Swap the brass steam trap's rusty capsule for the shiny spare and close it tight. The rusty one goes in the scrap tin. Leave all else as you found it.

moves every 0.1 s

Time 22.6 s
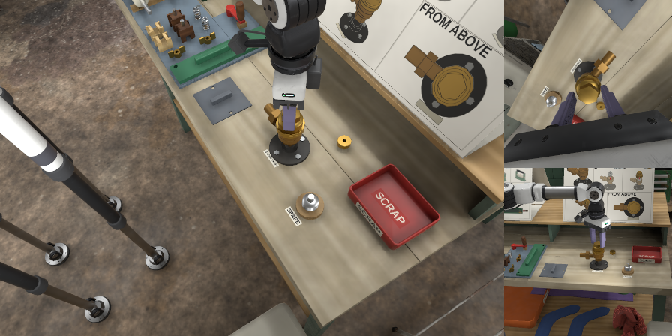C560 R509631353500600500513500599046e456574425

R500500500500557500500
R500500500500557500500e501505499
R500500500500557500500
R500500500500557500500
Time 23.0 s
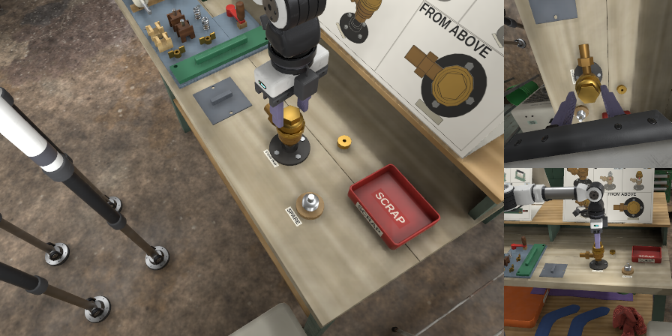C560 R509630353500600500586500551046e457575426

R500500500500558500500
R500500500500558500500
R500500500500557500500
R500500500500557500500
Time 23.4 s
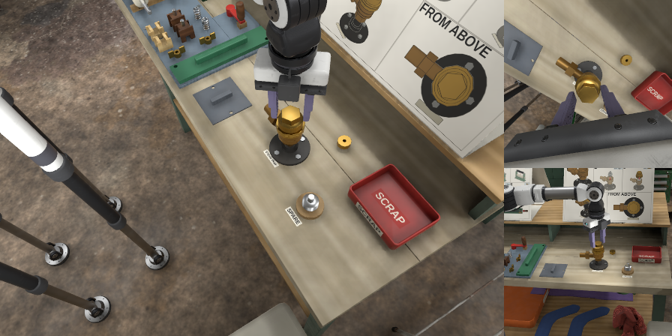C560 R509630353500600500599500483046e457576426

R500500500500557499500
R500500500500557499500
R500500500500557500500
R500500500501558500500
